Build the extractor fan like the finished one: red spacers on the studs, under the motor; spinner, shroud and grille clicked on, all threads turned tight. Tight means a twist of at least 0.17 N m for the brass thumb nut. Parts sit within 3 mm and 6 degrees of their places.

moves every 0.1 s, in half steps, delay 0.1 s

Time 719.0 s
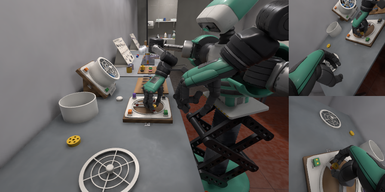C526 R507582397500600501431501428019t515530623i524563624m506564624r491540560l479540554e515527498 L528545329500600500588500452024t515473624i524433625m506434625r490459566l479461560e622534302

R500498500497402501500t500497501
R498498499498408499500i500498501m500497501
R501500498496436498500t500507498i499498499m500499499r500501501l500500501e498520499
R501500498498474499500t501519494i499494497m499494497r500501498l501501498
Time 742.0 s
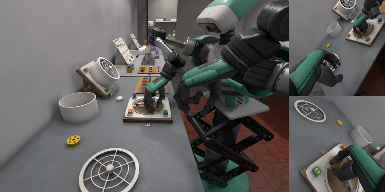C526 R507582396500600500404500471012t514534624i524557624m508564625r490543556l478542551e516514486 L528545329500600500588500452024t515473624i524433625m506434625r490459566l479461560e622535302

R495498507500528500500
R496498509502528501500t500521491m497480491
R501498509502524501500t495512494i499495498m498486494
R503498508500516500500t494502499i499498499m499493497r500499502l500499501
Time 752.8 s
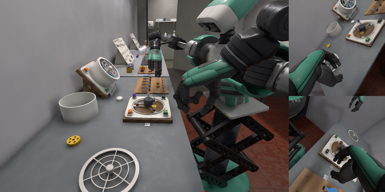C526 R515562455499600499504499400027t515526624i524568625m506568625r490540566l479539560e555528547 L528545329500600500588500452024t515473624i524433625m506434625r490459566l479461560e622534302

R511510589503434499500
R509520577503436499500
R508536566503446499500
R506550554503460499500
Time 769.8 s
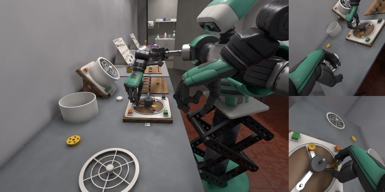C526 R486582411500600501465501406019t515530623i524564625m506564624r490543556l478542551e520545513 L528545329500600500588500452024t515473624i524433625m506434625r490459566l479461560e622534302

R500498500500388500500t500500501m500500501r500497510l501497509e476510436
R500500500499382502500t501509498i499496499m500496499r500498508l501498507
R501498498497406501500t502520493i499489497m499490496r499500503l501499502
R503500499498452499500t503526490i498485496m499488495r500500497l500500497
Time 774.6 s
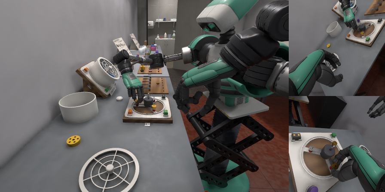C526 R486582411501600500559499419017t515531624i524564625m506563625r490540566l478539559e516552494 L528546328500600500588500452024t515473624i524433625m506434625r490459566l479461560e622534302

R499500502503600499500t501517494i499493498m499493497r500500497
R500500500500616500500i499492498m500492497r500500497l501501498
R500500500498616499500t502518493i499490497m500491496l501501498
R500500500498614499500t503521492i498489496m500490496r500500497l500500498e519516534
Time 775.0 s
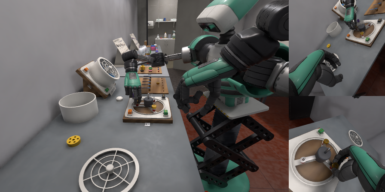C526 R486582411500600501506501400013t515534623i524562625m506562624r490540562l479540556e519552506 L528545329500600500588500452024t515473624i524433625m506434625r490459566l479461560e622534302

R500498500500614500500r500501497l500500498e511536500
R498498499500618500500t503523491i497488496m500488495l500500498
R498498499500620500500t503522492m500489496r500501498l500501498
R498496499500586500500
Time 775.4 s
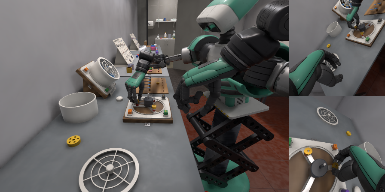C526 R487582411500600500431500427012t516534623i524561625m506561624r490540558l479540553e521557509 L528545329500600500588500452024t515473624i524433625m506434625r490459566l479461560e622534302

R498496499500540500500t501519493i498489497m499492497r500501498l500501499
Rt501517494i499492497m499493497l500501499
Rt501514496i499494498m500495498r500501499
Rt500510497i499495498m500496498
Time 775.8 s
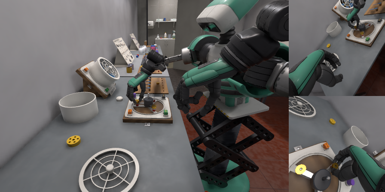C526 R487581411500600499409500459012t516533624i524561625m506560625r490541556l478541551e519557503 L528545329500600500588500452024t515473624i524433625m506434625r490459566l479461560e622534302

Rt500504499i499498500m500498500
Rt500500499i499500500m499500500
Rt500499500i500501500m500501500
Rt500499500i500502500m500502500
Rt500499500i500502500m500503500
Rt500498500i500503500
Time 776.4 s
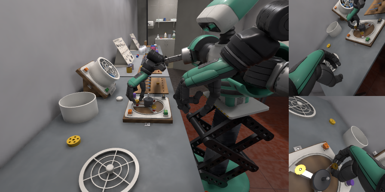C526 R486581411500600500409500459017t516530624i524563625m506562625r490542556l478542551e519557503 L528545329500600500588500452024t515473624i524433625m506434625r490459566l479461560e622534302

Ri500502500
R500500500500496500500i500501500r500499501l500499501
R500502500500458500500m501501500r500499504l500500503
R500504500500412500500t500499500l500499504
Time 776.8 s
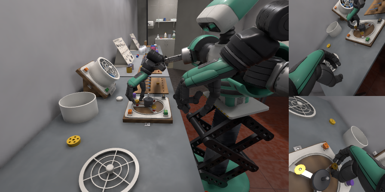C526 R486581411500600500409500458021t515529624i524566625m505564625r490541556l478541551e519557503 L528545329500600500588500452024t515473624i524433625m506434625r490459566l479461560e622534302

R498502504500386500500m501501500r500499506l501497504
R498500504497380501500m500501500l501498504
R497498501497380501500r500500504l501499504
R498500499497380501500m500499500r500500503l500500503
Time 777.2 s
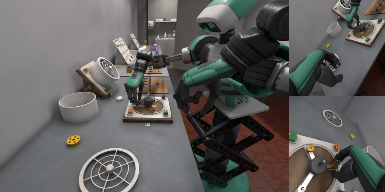C526 R486582411500600501459501409023t515528624i524566625m506565625r490540563l479539556e522557509 L528545329500600500588500452024t515473624i524433625m506434625r490459566l479461560e622534302

R499498497498380499500t500502500m500498500
R501498498498378499500t500507498i500496499m500497499
R501496498497406501500t500502500i500497500m500498500
R503498499497454501500t500503499m500498499
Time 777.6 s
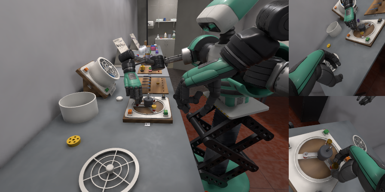C526 R486582411500600501542500409020t515530624i524565625m506564625r490540566l478539559e517556497 L528545329500600500588500452024t515473624i524433625m506434625r490459566l479461560e622534302

R501500503500518500500t501512497i499495499m500494498r500501498l501501498e503498519
R499502502502578501500t501518494i499493497m500492496r500500497
R499502502500612500500l501501497
R500500500498620499500t502517494i499492497m499490496r500500497
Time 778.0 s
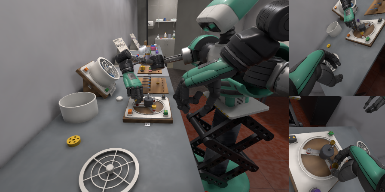C526 R486582411500600501539501408014t515534623i523562625m506563624r490540564l479540558e518555498 L528545329500600500588500452024t515473624i524433625m506434625r490459566l479461560e622534302

R500500500499620497500t502520492i498490496m499488495r500500497l500500498e523514549
R501500498501620498500t503521491i498489496l500500498
R501498498500620500500t501512496i499494498m500494498r500500499l500500499e500512494
R499498497500622500500t500501500i500499500m501500500r500500501l500500501
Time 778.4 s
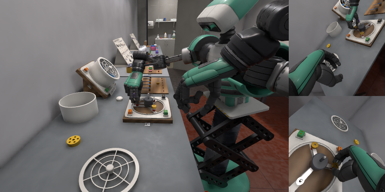C526 R487582411501600501456501410012t516534623i524562624m506561624r491540561l479540555e522558509 L528545329500600500588500452024t515473624i524433625m506434625r490459566l479461560e622534302

R498496499498602499500t500499500i500501500m500502500r500500502
R497496501500558500500t500499500i500502500m500502500
R497500501502496501500
R499502502502434501500
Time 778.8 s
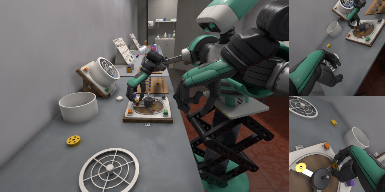C526 R487581411500600499410500457017t515531623i524563624m506563624r491540562l479540556e520559503 L528545329500600500588500452024t515473624i524433625m506434625r490459566l479461560e622534302

R499502502500394500500i500499500
R497500501500380500500t500502499
R497500501497380501500
R498500499497380501500
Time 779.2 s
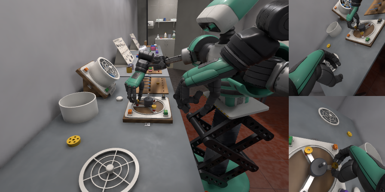C526 R486582411500600501451501413017t516532623i524564625m506564624r491540562l479540556e522559508 L528545329500600500588500452024t515473624i524433625m506434625r490459566l479461560e622534302

R500500500498378499500t499496501i499502500m500498501r499500504l500499504
R501498498498376499500t500502500i499499500m500499500r499500503l500499503
R501496498498390499500t501513497i499493499m500494498r500501500l501500500
R503498499498434499500t502524491i498487496m500490495r500500497l501500497
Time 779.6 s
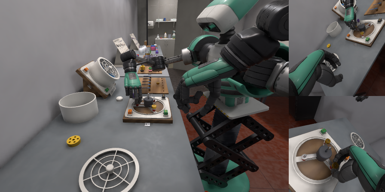C526 R486582411500600501535500406019t515531623i524565625m506563625r490540565l479539559e518558498 L528545329500600500588500452024t515473624i524433625m506434625r490459566l479461560e622534302

R502498501500492500500t502522491m500490495r500500497
R502498501500556500500t502523491i498488496m499489495r500500497l500500498e512506550
R502500501500602500500m499489496r500500497l500500498
R502500501500620500500l501501498
